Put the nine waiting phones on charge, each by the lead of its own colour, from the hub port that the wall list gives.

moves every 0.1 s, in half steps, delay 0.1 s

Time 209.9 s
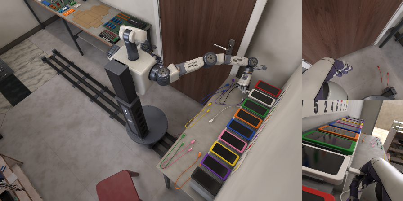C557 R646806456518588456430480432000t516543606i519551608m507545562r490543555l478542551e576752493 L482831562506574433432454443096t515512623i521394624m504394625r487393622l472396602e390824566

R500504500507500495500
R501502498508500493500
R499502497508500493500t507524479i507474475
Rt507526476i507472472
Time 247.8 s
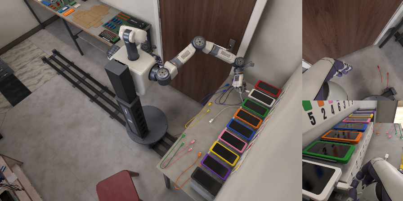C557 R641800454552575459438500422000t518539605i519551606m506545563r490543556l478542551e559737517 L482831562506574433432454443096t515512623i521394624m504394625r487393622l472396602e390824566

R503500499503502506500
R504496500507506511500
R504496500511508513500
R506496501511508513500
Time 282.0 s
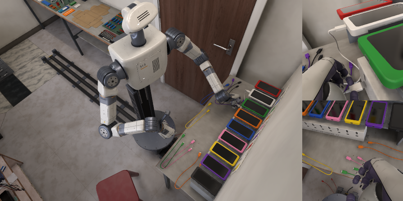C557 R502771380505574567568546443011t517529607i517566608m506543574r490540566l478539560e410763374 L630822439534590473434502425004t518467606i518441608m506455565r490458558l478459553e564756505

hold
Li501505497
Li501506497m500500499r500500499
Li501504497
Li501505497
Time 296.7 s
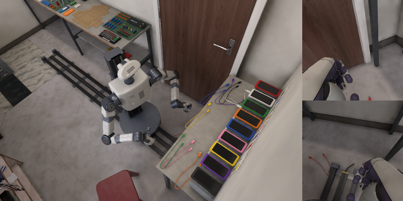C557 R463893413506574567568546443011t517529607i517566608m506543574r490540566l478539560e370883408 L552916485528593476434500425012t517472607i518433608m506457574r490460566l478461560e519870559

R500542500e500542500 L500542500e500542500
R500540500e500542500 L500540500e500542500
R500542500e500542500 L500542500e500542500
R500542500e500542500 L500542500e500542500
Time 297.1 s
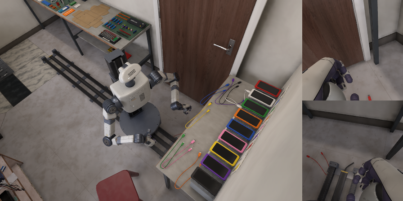C557 R463901413506574567568546443011t517529607i517566608m506543574r490540566l478539560e370892409 L552924485528593476434500425012t517472607i518433608m506457574r490460566l478461560e519878559

R500542500e500542500 L500540500e500542500
R500540500e501542498 L500540500e502542501
R500544500e500544500 L500544500e500542500
R500544500e500544500 L500544500e500544500
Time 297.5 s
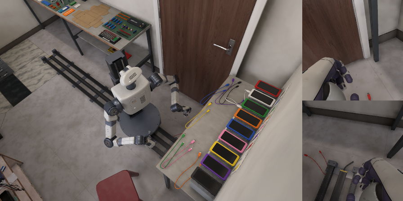C557 R463910413506574567568546443011t517529607i517566608m506543574r490540566l478539560e370900408 L552933485528593476434500425012t517472607i518433608m506457574r490460566l478461560e519887559

R500546500e499544502 L500546500e500544500
R500542500e500542500 L500542500e500542500
R500542500e500542500 L500542500e500542500
R500542500e500542500 L500542500e500542500
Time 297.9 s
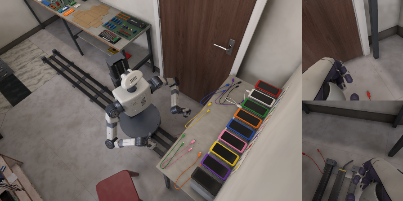C557 R463920413506574567568546443011t517529607i517566608m506543574r490540566l478539560e370910409 L552943485528593476434500425012t517472607i518433608m506457574r490460566l478461560e519896559

R500542500e500542500 L500542500e500542500
R500542500e500542500 L500542500e500542500
R500542500e500542500 L500542500e500542500
R500540500e501542498 L500540500e500542500
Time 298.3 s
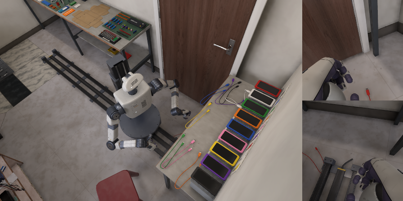C557 R463928413506574567568546443011t517529607i517566608m506543574r490540566l478539560e370918409 L552951485528593476434500425012t517472607i518433608m506457574r490460566l478461560e519905559

R500542500e500542500 L500542500e500542500
R500540500e500542500 L500542500e500542500
R500542500e500542500 L500542500e500542500
R500542500e500542500 L500542500e500542500
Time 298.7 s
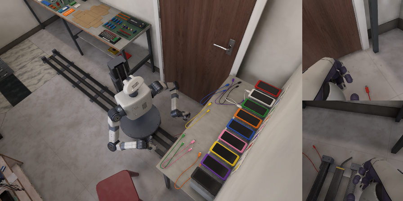C557 R463937413506574567568547443011t517529607i517566608m506543574r490540566l478539560e370927409 L552960485528593476434500425012t517472607i518433608m506457574r490460566l478461560e519914559

R500542500e500542500 L500542500e500542500
R500542500e500542500 L500540500e500542500
R500540500e501542498 L500538500e502542501
R500534500e502542497 L500536500e503542499
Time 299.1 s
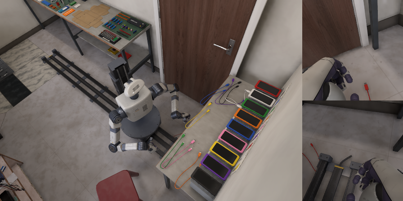C557 R463946413506574567568546443011t517529607i517566608m506543574r490540566l478539560e370936409 L552969485528593476434500425012t517472607i518433608m506457574r490460566l478461560e519922559

R500528500e505538496 L500528500e504536500
R500520500e504526498 L500520500e503526499
R500512500e501514498 L500512500e500514500
hold
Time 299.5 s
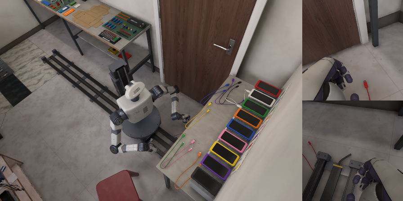C557 R463952413506574567568547443011t517529607i517566608m506543574r490540566l478539560e371944408 L552975485528593476434500425012t517472607i518433608m506457574r490460566l478461560e519930559

hold
hold
hold
L507532479500486500500
L515562458500470500500
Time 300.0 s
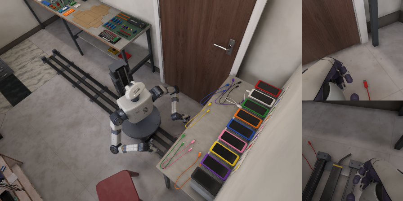C557 R463952413506574567568546443011t517529607i517566608m506543574r490540566l478539560e371944408 L552975485528593476434500425012t517472607i518433608m506457574r490460566l478461560e519930559

L518580444500462500500
L519580442500462500500
R500500500 L521580443500462500500e442562388
L520580445500462500500e424560380
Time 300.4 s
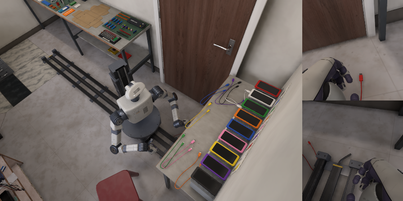C557 R463952413506574567568546443011t517529607i517566608m506543574r490540566l478539560e371944408 L556990475533593483454500411012t517472607i518433608m506457574r490460566l478461560e513944541

L517582445500462500500e422546370
L519580446498462499500e448524369
L517574450498466499500
L515562458501472498500
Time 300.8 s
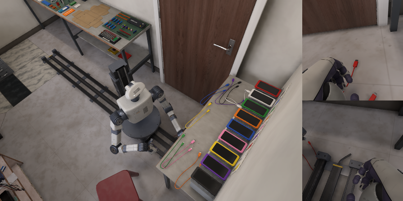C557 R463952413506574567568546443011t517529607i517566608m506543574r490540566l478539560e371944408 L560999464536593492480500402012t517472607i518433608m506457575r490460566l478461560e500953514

L508538474501482498500
hold
L502502501
hold
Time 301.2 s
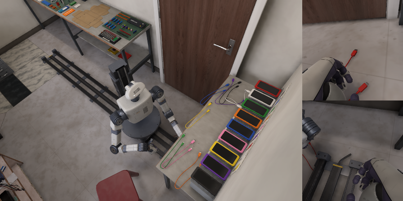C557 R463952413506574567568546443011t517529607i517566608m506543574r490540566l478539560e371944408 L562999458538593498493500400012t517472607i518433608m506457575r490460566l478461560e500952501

L503504502
L513526510
L524548518499502502500
L524554518
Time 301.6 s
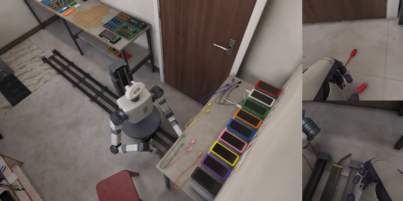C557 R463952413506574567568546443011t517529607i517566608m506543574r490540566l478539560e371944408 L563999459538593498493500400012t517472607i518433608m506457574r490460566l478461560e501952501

L516548512
L509538505
L503526502
L500514500
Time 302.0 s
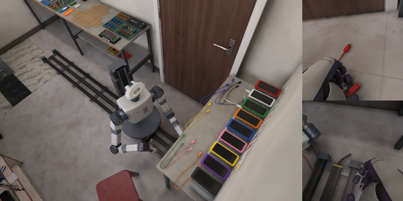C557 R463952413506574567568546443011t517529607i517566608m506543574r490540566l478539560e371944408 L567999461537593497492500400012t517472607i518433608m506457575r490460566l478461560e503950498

hold
hold
Lt500495500i500505500
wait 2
Li501505500
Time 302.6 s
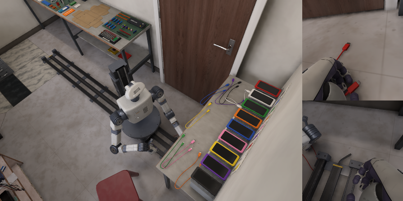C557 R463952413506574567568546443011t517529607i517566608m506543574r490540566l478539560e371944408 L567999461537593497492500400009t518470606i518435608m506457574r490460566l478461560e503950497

hold
Li501505500
Lt499498500i500505500
Lt500497500i500505500
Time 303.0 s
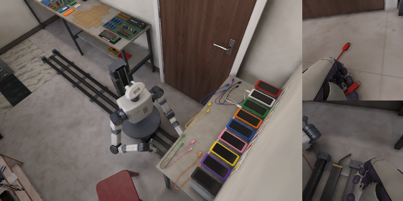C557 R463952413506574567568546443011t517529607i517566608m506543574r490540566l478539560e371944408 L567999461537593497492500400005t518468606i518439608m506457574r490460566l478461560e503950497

Lt500496500i500505500
Lt500500499i500502499
Lt500498498i501504497m500500498r500500498l501499498
Lt501495497i502507496m500500497r500500497
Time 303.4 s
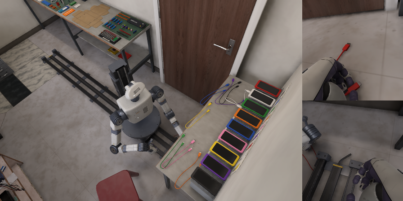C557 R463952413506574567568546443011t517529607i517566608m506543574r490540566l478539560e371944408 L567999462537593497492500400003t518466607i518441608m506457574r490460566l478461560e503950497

L497502498t501494497m500500497r500500497l501500497
L498496499t501493497i501507497m500500497r500500497l501500497
L500490500t500495498i500506498m500500497r500500497
L500482500t500497499i500504499m500500497r500500497l500500498
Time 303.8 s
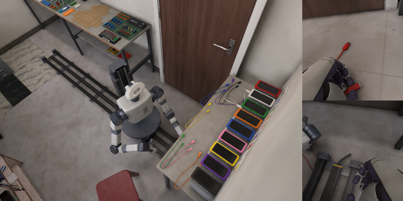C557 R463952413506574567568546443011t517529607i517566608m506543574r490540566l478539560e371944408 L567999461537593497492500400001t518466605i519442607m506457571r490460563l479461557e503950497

L499476502t500498500i500503499m500500497r500500497l500500498
L499468502t501498499m500500497l500500498
L502462501m500500497r500499498l500499498
L503472499t501496499i501504499m500499498
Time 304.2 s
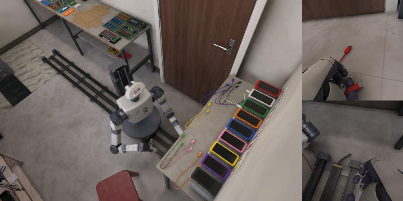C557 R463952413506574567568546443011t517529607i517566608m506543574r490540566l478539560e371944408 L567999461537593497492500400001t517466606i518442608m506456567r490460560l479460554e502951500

hold
L500500500r499498499
hold
L502498501
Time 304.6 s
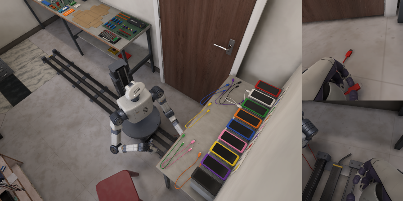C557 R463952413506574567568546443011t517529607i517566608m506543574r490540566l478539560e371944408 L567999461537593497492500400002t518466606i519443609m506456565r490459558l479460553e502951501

L512486511500506500500
L523472525500514500500
L535460536500520500500e518502566
L542452540500524500500e523498576
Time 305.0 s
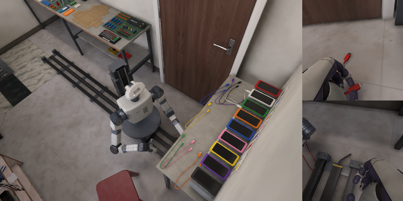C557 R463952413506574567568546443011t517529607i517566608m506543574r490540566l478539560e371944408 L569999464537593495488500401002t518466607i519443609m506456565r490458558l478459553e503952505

L541444542501528498500e522494577
L534440538502530497500e520490578
L526436536505532496500
L521432533507534495500
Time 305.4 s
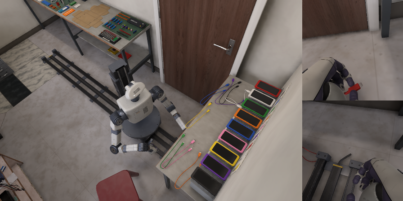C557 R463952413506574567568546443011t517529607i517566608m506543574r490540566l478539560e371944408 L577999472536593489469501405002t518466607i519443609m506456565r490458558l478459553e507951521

L513432526507536495500
L507432520508536493500
L501432519508536493500e523468573
L499432518509536492500e525462572
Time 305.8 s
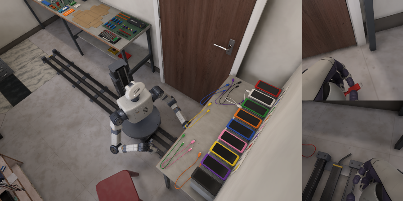C557 R463952413506574567568546443011t517529607i517566608m506543574r490540566l478539560e371944408 L580992477536592485446507416002t518466607i519443609m506456565r490458558l478459553e511946537

L499434518509536492500e525456570
L500434516508536493500e524454567
L500436516508534493500e524450562
L499440513507532492500e523450557
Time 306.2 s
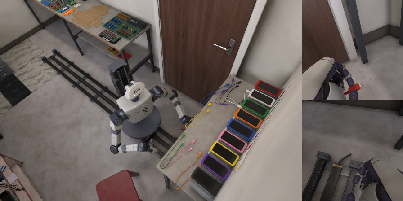C557 R463952413506574567568546443011t517529607i517566608m506543574r490540566l478539560e371944408 L580978481536591481427516433002t518466607i519443609m506456565r490458558l478459553e516938551

L499462509505520496500
hold
hold
hold
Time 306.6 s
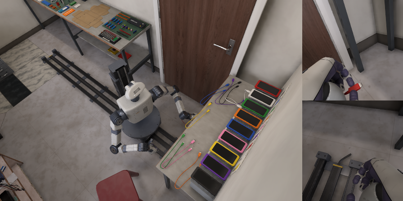C557 R463952413506574567568547443011t517529607i517566608m506543574r490540566l478539560e371944408 L579969483536591479418520446002t518466607i519443609m506456565r490458558l478459553e519931559

hold
hold
hold
hold
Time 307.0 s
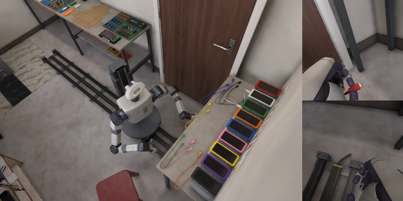C557 R463952413506574567568546443011t517529607i517566608m506543574r490540566l478539560e371944408 L579969483536591479418520446002t518466607i519443609m506456565r490458558l478459553e519931559

hold
hold
hold
hold
